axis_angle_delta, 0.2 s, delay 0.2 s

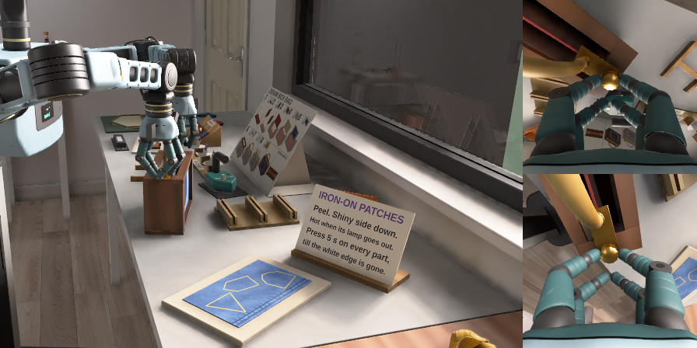R 404 -132 165, 0 0 -100, 96 -29 0, 21, tips 18 -19 131, 19 18 131, -19 8 128, -19 -8 128. L 426 112 166, 0 0 -100, -54 84 0, 21, tips 19 19 131, 19 -18 131, -19 -10 129, -19 10 129. Base. Camera 598 -1445 603, 3 95 -32, 100 -2 3

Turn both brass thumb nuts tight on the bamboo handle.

right position: 1.1 0.1 0.0; rotation: 0.00 0.00 1.00 34.1; gripper: 2.6; thumb: 0.0 -0.2 -0.1; index: 0.0 0.3 0.0; middle: 0.0 0.6 0.1; ring: 0.0 -0.6 0.1
left position: -1.3 0.8 0.0; rotation: 0.00 0.00 1.00 52.1; gripper: 2.8; thumb: 0.0 0.3 -0.1; index: 0.0 -0.3 -0.1; middle: 0.0 -0.9 0.1; ring: 0.0 0.9 0.1
